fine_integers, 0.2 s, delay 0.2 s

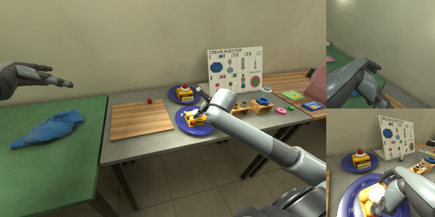R 521 -402 66, 38 28 -88, 48 -87 -7, 41, tips 16 7 123, 27 85 125, 6 44 75, -13 40 67. L 573 112 332, 49 -70 -52, -84 -55 -5, 96, tips 17 13 122, 29 -106 123, 6 -107 125, -18 -107 121. Base. Head -23 39. Camera 129 -34 503, 71 -31 -63, -40 -92 0
52092,-40204,6576,-27918,-6928,-6630,4100,1629,687,12328,2705,8518,12487,560,4356,7485,-1313,4046,6650,57329,11170,33160,21126,-11830,12243,9600,1685,1263,12196,2906,-10598,12349,560,-10691,12459,-1799,-10702,12099,0,0,0,-4063,6826

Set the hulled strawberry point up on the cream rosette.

55800,-37576,10699,-27865,-7051,-6665,3349,1638,1102,12328,2591,7866,12487,560,4358,7498,-1315,4046,6662,57341,11193,33157,21126,-11830,12244,9600,1683,1261,12196,2906,-10594,12350,560,-10686,12460,-1800,-10705,12098,2,-3,1,-4067,6827
